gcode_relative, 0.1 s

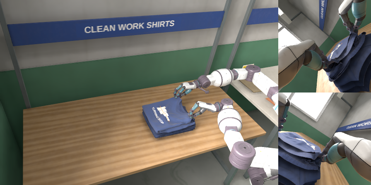R 812 -479 130, 63 21 -75, 71 23 66, 0, tips 21 48 154, 29 66 156, 6 64 154. L 739 -267 132, 63 22 -74, -77 16 -61, 0, tips 22 -49 155, 31 -67 156, 5 -60 154. Base. Camera 1222 920 1262, -6 -78 -62, -100 2 8

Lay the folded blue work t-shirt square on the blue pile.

T1 G91 G1 X-4.4 Y-1.7 Z1.6
T2 G91 G1 X-3.6 Y-0.8 Z1.6
